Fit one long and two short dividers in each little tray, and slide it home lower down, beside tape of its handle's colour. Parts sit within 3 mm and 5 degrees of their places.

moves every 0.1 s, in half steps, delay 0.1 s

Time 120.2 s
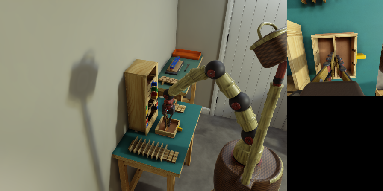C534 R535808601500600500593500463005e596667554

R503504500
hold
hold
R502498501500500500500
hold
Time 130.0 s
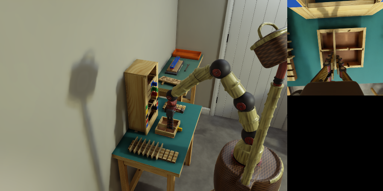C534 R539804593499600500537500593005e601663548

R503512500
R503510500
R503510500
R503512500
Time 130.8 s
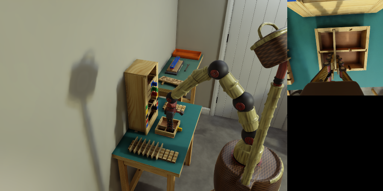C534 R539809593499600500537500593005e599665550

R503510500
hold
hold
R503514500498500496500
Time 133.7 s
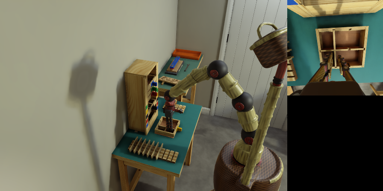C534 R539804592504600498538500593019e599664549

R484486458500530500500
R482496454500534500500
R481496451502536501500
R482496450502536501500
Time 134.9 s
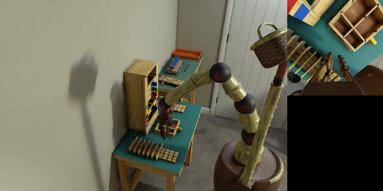C534 R527801562502600499591499541019e597661534

R481496451499536502500
R483496453500536503500
R484496451502536501500
R482496450500536500500
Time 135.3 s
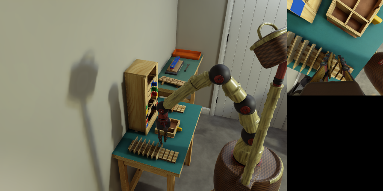C534 R522801551501600499599499516019e595661529

R481498451499534502500
R483498453500534503500
R483496453502536501500
R481494451500536500500
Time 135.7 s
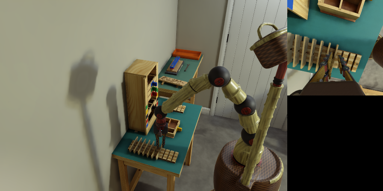C534 R518801540500600500599500489019e594661524

R485496457500530500500
R489498467499524502500
R494498481499516502500
hold
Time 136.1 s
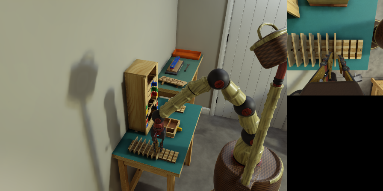C534 R514801531500600500594500466019e592662520

R503496500
hold
R503496500
R503502500
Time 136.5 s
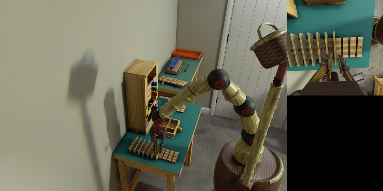C534 R513801530500600500593500463019e591662520

R503510500
R503518500
R503524500500500500481
R503524500
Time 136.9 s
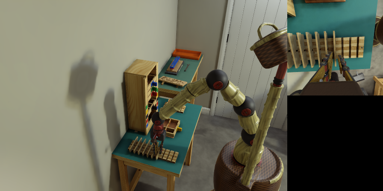C534 R513804530500600500593500463019e590663520

R503518500
R503510500
hold
hold
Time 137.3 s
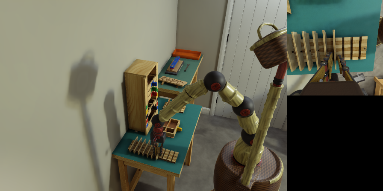C534 R513808530500600500593500463016e587665520

hold
hold
hold
hold
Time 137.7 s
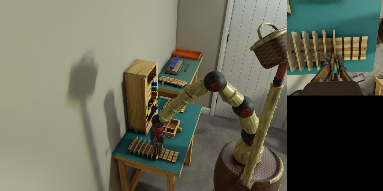C534 R513808530500600500593500464005e587665520

R503484500
R503470500
R503452502500498500500
R507446508500496500500
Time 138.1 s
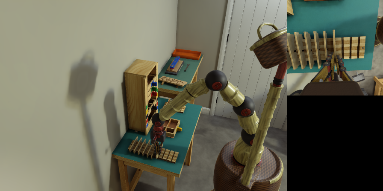C534 R513805530500600500593500463005e589664520

R522460521500486500500
R537480535500474500500
R542492544500468500500
R544496548500466500500
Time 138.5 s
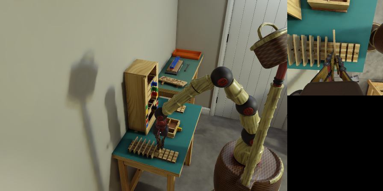C534 R519798535499600500597500477005e596660521

R545498550500464500500
R545498550500464500500
R538496553501464498500
R534496555501464498500
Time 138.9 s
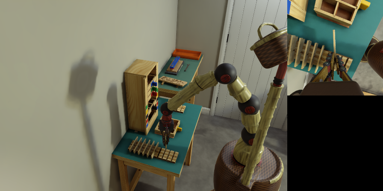C534 R528798546499600499600501504005e601657525

R529496559502464501500
R525498561502464501500
R522500561500464500500
R518500563501464498500
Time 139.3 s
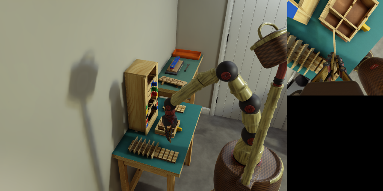C534 R534798559499600499595501531005e604657530

R517498565503464500500
R517498565502464501500
R518500563500464500500
R517500565500464500500
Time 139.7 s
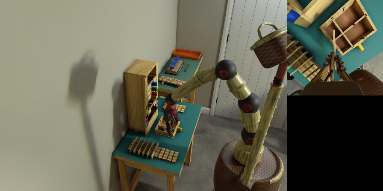C534 R536798572500600499585501553005e605658537

R516498566502464501500
R517498565502464501500
R517498565502464501500
R517500565501464498500
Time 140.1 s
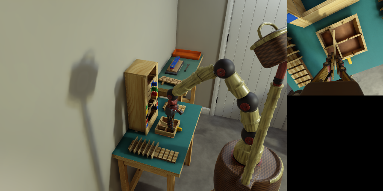C534 R540799586500600499567501574005e605660543

R515500563501464498500
R515498561502466501500
R514498548502474501500
R511496533502482501500
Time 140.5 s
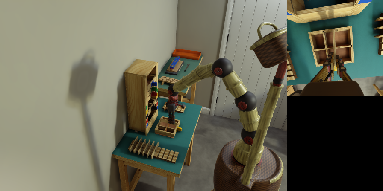C534 R543799602500600499542501591005e605663550

R505496516
R502498504500498500500
R503498500
hold
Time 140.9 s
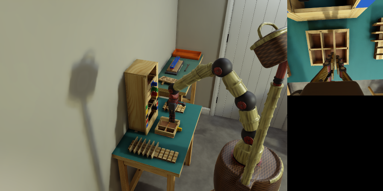C534 R544799605500600499537501593005e605663552

hold
R501500498
R500502500
R502506501
R502506501
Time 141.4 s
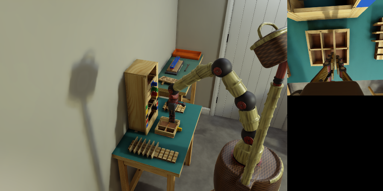C534 R544800605500600499537501593005e605664553

R502506501
R500506500
R501508498
R503508500
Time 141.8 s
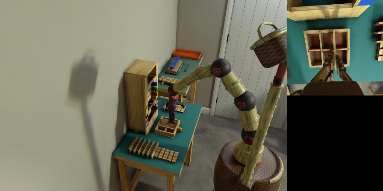C534 R544803605500600499537501593005e604665554

R503506500
R503506500
R503510500
R503512500
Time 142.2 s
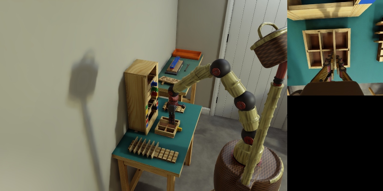C534 R544804605500600500537500593005e603665554

R503512500
R503510500
R503510500
R503514500
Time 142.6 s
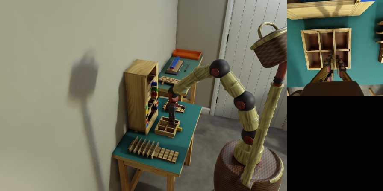C534 R544806605499600500537500593005e602666555

R503516500
R503514500
R503508500
R504508498
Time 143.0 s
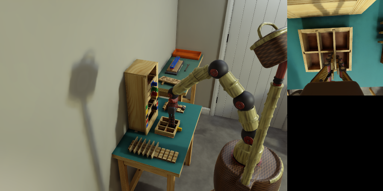C534 R544809605500600499537501593005e601668556

R504508498
R504510498
R504512498
hold
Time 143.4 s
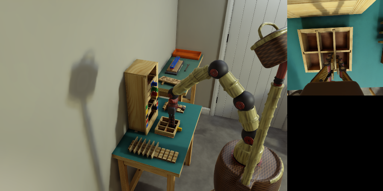C534 R544809605500600500537500593005e601668556

hold
R502498501500500500500
hold
hold
hold
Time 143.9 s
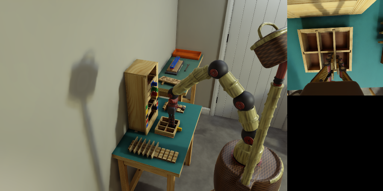C534 R543809605500600500537500593005e601668556

R503496500
hold
hold
hold
hold
R503496500500500500513
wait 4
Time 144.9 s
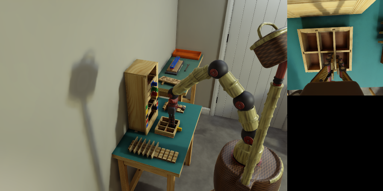C534 R544809605500600500537500593005e601668556

hold
hold
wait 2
R503494500
R504480498
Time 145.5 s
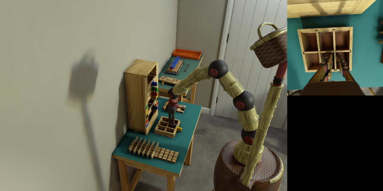C534 R544809605500600500537500593019e601668556

R503460500500500503500
R508456506503500510500
R518470516507500518500
R526486522509500524500
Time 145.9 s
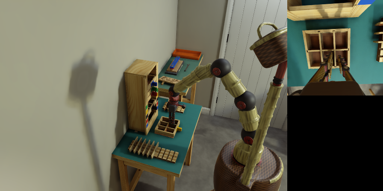C534 R544803605497600501537500593019e605664553

R527494525511500528500
R527496527512500531500
R528496526512500531500
R527496525511500526500
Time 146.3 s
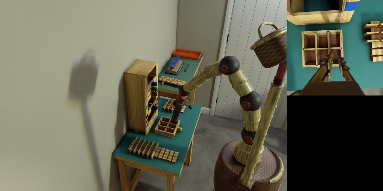C534 R549802611476597509537501593019e615660552

R523496519510500520500
R515498513506500515500
hold
R500496500502500501500
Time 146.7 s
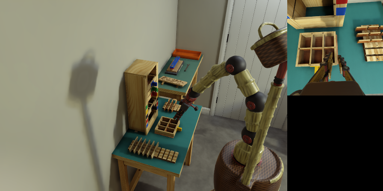C534 R554802615461591515537500593019e623660551

hold
R502498497
hold
hold
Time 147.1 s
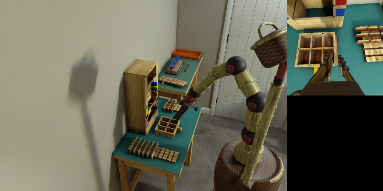C534 R554801615461591516537500593019e623660550

hold
hold
R500496497
hold
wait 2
